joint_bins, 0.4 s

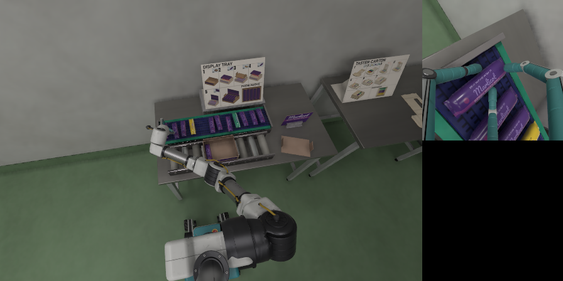R joints 48 -14 -65 50 2 -64 124, 755 177 22, 65 3 -76, 41 -85 32, 43, tips 0 -28 199, 25 14 199, -24 14 199. Torso joints 479. Base. Head -10 62. Camera 41 -13 1111, 46 -8 -88, -17 -99 0

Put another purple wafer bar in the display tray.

128 128 128 128 128 128 128 53 128 129 129 122 125 129 128 127 128 128 128 128 128 128 128
